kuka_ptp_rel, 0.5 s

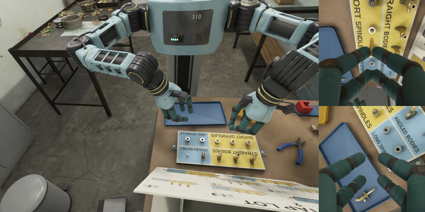R joints 82 36 -77 100 -79 72 -84, 465 -4 114, -3 53 -85, 82 -47 -32, 16, tips 19 -16 131, 19 16 131, -19 16 131, -19 -16 131. L joints 89 45 -80 90 -80 90 45, 515 163 120, -2 -25 -97, 100 -1 -2, 0, tips 19 8 131, 19 -9 131, -19 -5 130, -19 6 131. Torso joints 635. Base. Camera 845 -20 567, -67 -11 -74, -10 99 -6

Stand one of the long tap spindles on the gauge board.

R: PTP_REL {A1 4.37, A2 3.33, A3 -4.32, A4 17.13, A5 -14.34, A6 3.28, A7 -36.77}
R: GRIP(16.1)
L: PTP_REL {A1 -0.25, A2 -6.37, A3 -0.72, A4 -1.00, A5 -1.34, A6 -1.73, A7 5.03}
L: GRIP(0.0)
